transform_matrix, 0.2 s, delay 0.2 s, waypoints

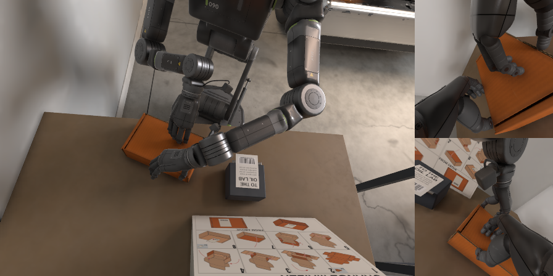R 479 51 885, 15 1 -99, 98 12 15, 37, tips 15 25 123, 21 76 125, 4 77 125, -13 72 121, -27 74 109. L 623 62 874, 33 0 -94, -9 100 -3, 58, tips 14 -11 124, 21 -83 125, 4 -84 125, -12 -85 122, -28 -87 110. Base. Camera 781 181 1570, -42 -8 -90, -39 91 10
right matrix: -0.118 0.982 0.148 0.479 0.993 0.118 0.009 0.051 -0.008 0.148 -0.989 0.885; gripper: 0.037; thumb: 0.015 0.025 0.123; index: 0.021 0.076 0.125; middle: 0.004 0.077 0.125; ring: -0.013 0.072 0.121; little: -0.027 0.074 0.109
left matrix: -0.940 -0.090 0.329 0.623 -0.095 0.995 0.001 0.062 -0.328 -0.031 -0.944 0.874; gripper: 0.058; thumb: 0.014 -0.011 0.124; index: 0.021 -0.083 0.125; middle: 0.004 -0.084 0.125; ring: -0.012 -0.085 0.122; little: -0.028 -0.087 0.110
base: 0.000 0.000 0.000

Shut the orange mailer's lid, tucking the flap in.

right matrix: -0.117 0.984 0.135 0.478 0.993 0.117 0.006 0.051 -0.010 0.134 -0.991 0.881; gripper: 0.033; thumb: 0.016 0.025 0.124; index: 0.021 0.074 0.125; middle: 0.004 0.073 0.125; ring: -0.013 0.071 0.121; little: -0.027 0.072 0.109
left matrix: -0.940 -0.089 0.328 0.624 -0.094 0.996 0.001 0.062 -0.327 -0.030 -0.945 0.875; thumb: 0.015 -0.012 0.124; index: 0.021 -0.081 0.125; middle: 0.004 -0.082 0.125; ring: -0.012 -0.080 0.122; little: -0.028 -0.082 0.110
